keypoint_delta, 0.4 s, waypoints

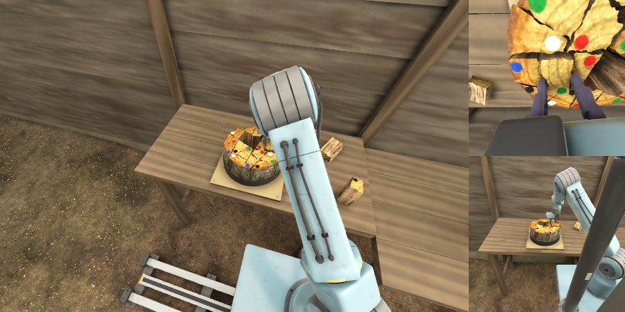R 162 585 532, -1 100 0, -100 -1 8, 34. Base. Camera 733, 0 79 62, 100 0 0

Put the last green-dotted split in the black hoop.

R500503500466500503534501497 B500501500
